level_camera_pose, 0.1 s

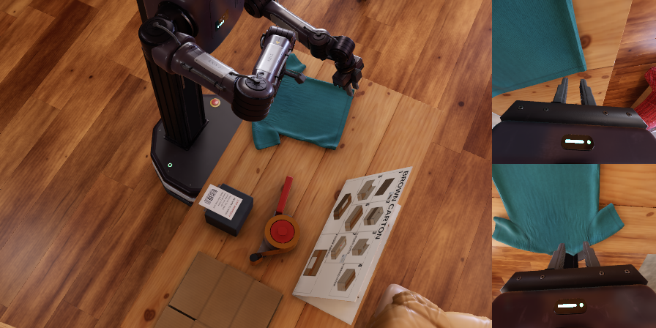R 91 1502 950, 0 100 0, -33 0 -94, 34. L 375 1575 1016, 32 94 -11, 63 -13 77, 23. Base. Camera 1624, 0 91 42, 100 0 0
R523875487500600500467500406034 L594894504532594489563487577023 B500500500

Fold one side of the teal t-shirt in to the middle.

R521875479500600500467500406033 L594893504533594489563487576023
